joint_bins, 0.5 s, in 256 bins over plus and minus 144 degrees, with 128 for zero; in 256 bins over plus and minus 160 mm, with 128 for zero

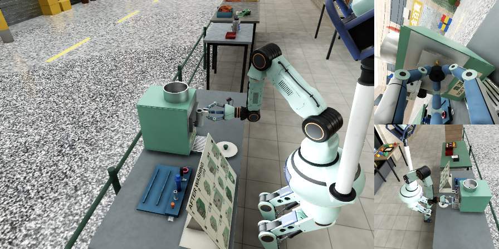R joints 39 42 129 -43 -91 -168, 488 -214 950, 100 7 -3, -3 11 -99, 26, tips 0 -20 146, 18 10 146, -19 11 146. Torso joints 242. Base. Camera 302 924 1714, 21 -78 -59, -97 -24 -4

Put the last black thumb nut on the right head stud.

127 128 127 129 129 128 19 128 128 128 128 128 128 128 128 128 128 128 128 128
